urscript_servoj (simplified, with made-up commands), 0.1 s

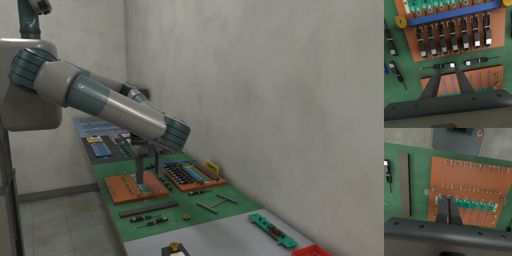R joints 64 20 -96 118 -119 89 -82, 416 -23 62, 0 -1 -100, -2 100 -1, 5. L joints 72 26 -102 102 -111 75 80, 536 90 37, -1 0 -100, 0 -100 0, 44. Torso joints 814. Base. Camera 153 -1203 565, 38 90 -22, 92 -39 1
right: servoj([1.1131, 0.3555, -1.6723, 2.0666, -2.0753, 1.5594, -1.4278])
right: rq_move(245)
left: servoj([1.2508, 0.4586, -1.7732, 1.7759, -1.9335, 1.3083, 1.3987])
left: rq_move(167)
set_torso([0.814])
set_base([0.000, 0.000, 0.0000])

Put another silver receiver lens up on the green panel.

right: servoj([1.0933, 0.2891, -1.6783, 1.9976, -2.0890, 1.5433, -1.4342])
right: rq_move(255)
left: servoj([1.2550, 0.4405, -1.7745, 1.7326, -1.9270, 1.2956, 1.3762])
set_base([0.000, 0.000, -0.0002])
